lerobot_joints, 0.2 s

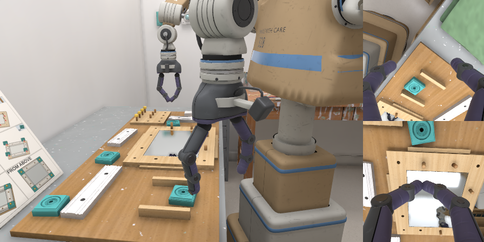R joints 119 36 -128 115 -62 12 2, 361 -279 156, 0 0 -100, -96 29 0, 0, tips 0 -9 146, 0 5 146. L joints 117 51 -120 114 -75 11 -6, 356 349 170, 0 0 -100, 91 41 0, 80, tips 0 48 146, 0 -48 146. Torso joints 531. Base. Camera 465 691 374, -14 -94 -30, -99 16 -3
{"right_j1.pos": 119.2, "right_j2.pos": 35.7, "right_j3.pos": -128.4, "right_j4.pos": 115.0, "right_j5.pos": -61.5, "right_j6.pos": 12.2, "right_j7.pos": 1.6, "right_grip.pos": 0, "right_thumb_x.pos": 0.0, "right_thumb_y.pos": -8.9, "right_thumb_z.pos": 145.7, "right_index_x.pos": 0.0, "right_index_y.pos": 4.6, "right_index_z.pos": 146.1, "left_j1.pos": 117.2, "left_j2.pos": 50.6, "left_j3.pos": -120.3, "left_j4.pos": 113.7, "left_j5.pos": -74.5, "left_j6.pos": 11.2, "left_j7.pos": -5.7, "left_grip.pos": 63, "left_thumb_x.pos": 0.0, "left_thumb_y.pos": 48.4, "left_thumb_z.pos": 146.1, "left_index_x.pos": 0.0, "left_index_y.pos": -48.0, "left_index_z.pos": 146.3, "t1.pos": 530.8, "forward.pos": 0.0, "left.pos": 0.0, "turn_left.pos": 0.0}

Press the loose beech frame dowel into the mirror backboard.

{"right_j1.pos": 119.2, "right_j2.pos": 35.4, "right_j3.pos": -128.4, "right_j4.pos": 115.0, "right_j5.pos": -61.7, "right_j6.pos": 12.1, "right_j7.pos": 1.7, "right_grip.pos": 0, "right_thumb_x.pos": 0.0, "right_thumb_y.pos": -6.8, "right_thumb_z.pos": 144.9, "right_index_x.pos": 0.0, "right_index_y.pos": 1.3, "right_index_z.pos": 144.4, "left_j1.pos": 117.2, "left_j2.pos": 50.6, "left_j3.pos": -120.3, "left_j4.pos": 113.7, "left_j5.pos": -74.5, "left_j6.pos": 11.2, "left_j7.pos": -5.7, "left_grip.pos": 64, "left_thumb_x.pos": 0.0, "left_thumb_y.pos": 48.7, "left_thumb_z.pos": 146.1, "left_index_x.pos": 0.0, "left_index_y.pos": -48.1, "left_index_z.pos": 146.2, "t1.pos": 530.8, "forward.pos": 0.0, "left.pos": 0.0, "turn_left.pos": 0.0}
